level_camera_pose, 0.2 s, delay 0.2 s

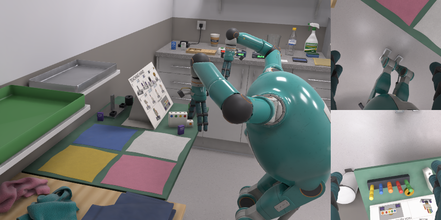R 361 528 1922, -7 99 -8, -33 -10 -94, 126, tips 0 -75 146, 12 74 147, -12 74 147. L 140 537 1285, 0 100 -1, -25 1 97, 126, tips 0 75 145, 12 -74 147, -12 -74 147. Base. Camera 776, 1 36 93, 100 -3 0
R590632730493599492467490406126t500500500i500500500m500500500 L535634571500600499475501597126t500500500i500500500m500500500 B500500500

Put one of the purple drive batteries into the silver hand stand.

R586634730488598486463483409126
